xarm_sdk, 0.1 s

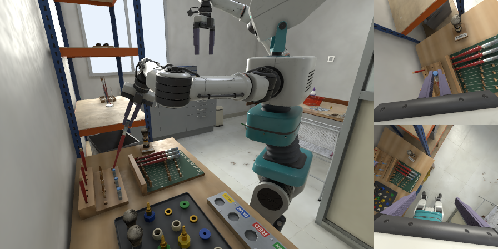R 440 -27 1338, 0 0 -100, 0 -100 0, 128. L 535 430 1053, 43 20 -88, -53 -73 -43, 15. Base. Camera -148 869 1316, 59 -73 -34, -78 -62 -2
right.set_servo_cartesian([439.7, -27.5, 1338.0, 180.0, 0.0, 0.0])
right.set_gripper_position(850)
left.set_servo_cartesian([534.6, 429.8, 1053.0, -154.2, -12.1, -42.0])
left.set_gripper_position(102)
base.move(0.0, 0.0, 0.0)

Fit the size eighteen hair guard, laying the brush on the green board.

right.set_servo_cartesian([439.6, -27.7, 1337.8, 180.0, 0.0, 0.0])
left.set_servo_cartesian([529.0, 398.8, 1035.3, -153.0, -5.1, -48.7])
left.set_gripper_position(0)
